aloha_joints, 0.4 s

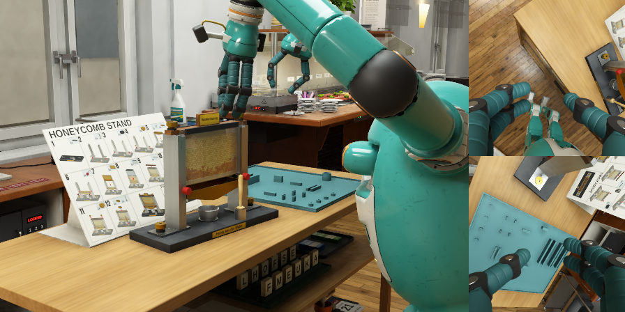R joints 133 102 -74 124 -66 104 -130, 341 -322 351, 35 -8 -93, 94 7 35, 38, tips 0 -28 146, 12 27 146, -12 27 147. L joints 106 89 -49 97 -67 109 -26, 423 324 365, 21 -14 -97, 34 -92 21, 38, tips 0 28 145, 12 -27 146, -12 -27 147. Torso joints 468. Base. Camera 303 1374 480, 10 -98 -19, -99 -10 0
[1.848, 1.548, -0.862, 1.695, -1.170, 1.904, -0.453, 0.30, 0.000, 0.028, 0.145, 0.012, -0.027, 0.146, -0.012, -0.027, 0.147, 2.319, 1.781, -1.287, 2.164, -1.160, 1.814, -2.271, 0.30, 0.000, -0.028, 0.146, 0.012, 0.027, 0.146, -0.012, 0.027, 0.147, 0.468, 0.000, 0.000, 0.000]

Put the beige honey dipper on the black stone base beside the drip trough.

[1.848, 1.548, -0.862, 1.694, -1.171, 1.904, -0.454, 0.30, 0.000, 0.028, 0.145, 0.012, -0.026, 0.146, -0.012, -0.027, 0.146, 2.324, 1.871, -1.252, 2.120, -1.189, 1.881, -2.302, 0.30, 0.000, -0.028, 0.145, 0.012, 0.027, 0.146, -0.012, 0.027, 0.147, 0.468, 0.000, 0.000, 0.000]
